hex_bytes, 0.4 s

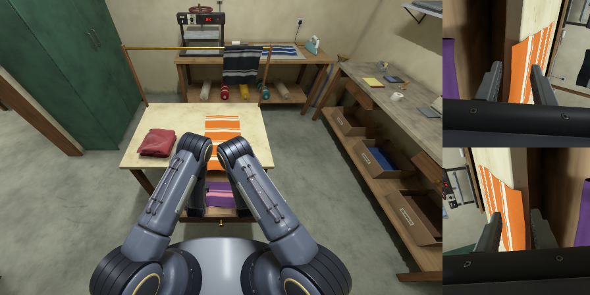R 102 777 454, 0 37 93, 0 93 -37, 36. L -104 778 454, 0 37 93, 0 -93 37, 36. Base. Head 0 50. Camera 1600, 0 77 64, 100 0 0

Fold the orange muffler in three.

806874963A367F27F4AC87FA7899655CD7F3808ACC800800800800800
